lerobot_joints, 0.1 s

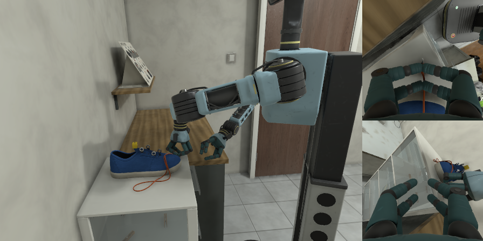R joints 26 55 -81 111 26 8 45, 356 -16 9, 36 88 -31, 63 2 78, 19, tips 19 -18 131, 19 18 131, -19 18 131, -19 -18 131. L joints 75 11 -102 77 -105 80 -118, 472 36 3, 2 14 -99, -99 13 0, 0, tips 19 5 109, 19 -7 110, -19 -5 108, -19 5 108. Torso joints 785. Base. Camera 112 880 500, 36 -88 -33, -93 -36 -5
{"right_j1.pos": 25.5, "right_j2.pos": 54.7, "right_j3.pos": -81.3, "right_j4.pos": 110.7, "right_j5.pos": 25.9, "right_j6.pos": 7.8, "right_j7.pos": 44.8, "right_grip.pos": 17, "right_thumb_x.pos": 18.6, "right_thumb_y.pos": -17.6, "right_thumb_z.pos": 131.2, "right_index_x.pos": 18.6, "right_index_y.pos": 17.6, "right_index_z.pos": 131.2, "right_middle_x.pos": -18.6, "right_middle_y.pos": 17.6, "right_middle_z.pos": 131.2, "right_ring_x.pos": -18.6, "right_ring_y.pos": -17.5, "right_ring_z.pos": 131.2, "left_j1.pos": 75.4, "left_j2.pos": 11.4, "left_j3.pos": -101.9, "left_j4.pos": 76.6, "left_j5.pos": -105.2, "left_j6.pos": 79.8, "left_j7.pos": -118.3, "left_grip.pos": 0, "left_thumb_x.pos": 18.6, "left_thumb_y.pos": 5.1, "left_thumb_z.pos": 108.6, "left_index_x.pos": 18.6, "left_index_y.pos": -6.7, "left_index_z.pos": 109.6, "left_middle_x.pos": -18.6, "left_middle_y.pos": -5.4, "left_middle_z.pos": 108.3, "left_ring_x.pos": -18.6, "left_ring_y.pos": 4.9, "left_ring_z.pos": 108.4, "t1.pos": 784.5, "forward.pos": 0.0, "left.pos": 0.0, "turn_left.pos": 0.0}

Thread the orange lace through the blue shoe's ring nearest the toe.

{"right_j1.pos": 25.5, "right_j2.pos": 54.7, "right_j3.pos": -81.3, "right_j4.pos": 110.7, "right_j5.pos": 25.9, "right_j6.pos": 7.9, "right_j7.pos": 44.8, "right_grip.pos": 17, "right_thumb_x.pos": 18.6, "right_thumb_y.pos": -17.2, "right_thumb_z.pos": 131.2, "right_index_x.pos": 18.6, "right_index_y.pos": 17.0, "right_index_z.pos": 131.5, "right_middle_x.pos": -18.6, "right_middle_y.pos": 17.0, "right_middle_z.pos": 131.5, "right_ring_x.pos": -18.6, "right_ring_y.pos": -17.0, "right_ring_z.pos": 131.5, "left_j1.pos": 74.7, "left_j2.pos": 6.9, "left_j3.pos": -101.6, "left_j4.pos": 71.1, "left_j5.pos": -105.0, "left_j6.pos": 79.6, "left_j7.pos": -119.3, "left_grip.pos": 0, "left_thumb_x.pos": 18.6, "left_thumb_y.pos": -1.9, "left_thumb_z.pos": 103.6, "left_index_x.pos": 18.6, "left_index_y.pos": 4.4, "left_index_z.pos": 100.5, "left_middle_x.pos": -18.6, "left_middle_y.pos": 4.6, "left_middle_z.pos": 100.3, "left_ring_x.pos": -18.6, "left_ring_y.pos": -4.4, "left_ring_z.pos": 101.0, "t1.pos": 784.5, "forward.pos": -0.3, "left.pos": -0.1, "turn_left.pos": 0.0}
